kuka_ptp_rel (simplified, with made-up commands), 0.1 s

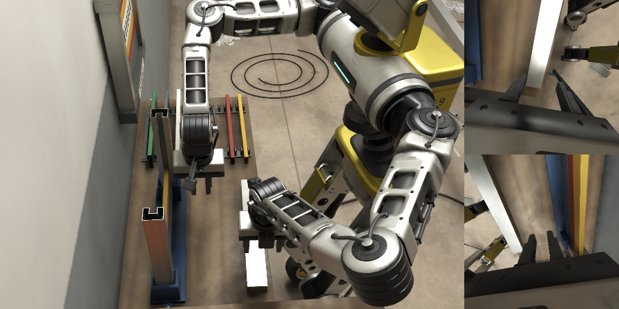R joints 93 9 -108 88 -87 78 -1, 423 -5 898, -1 -9 -100, 98 -20 0, 23. L joints 93 50 -120 126 78 -61 154, 320 161 856, -3 -12 -99, -97 23 0, 61. Torso joints 427. Base. Camera 548 744 1790, -18 -67 -72, -97 26 0

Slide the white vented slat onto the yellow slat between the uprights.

R: PTP_REL {A1 0.34, A2 3.99, A3 -0.91, A4 4.61, A5 -1.25, A6 -0.71, A7 0.73}
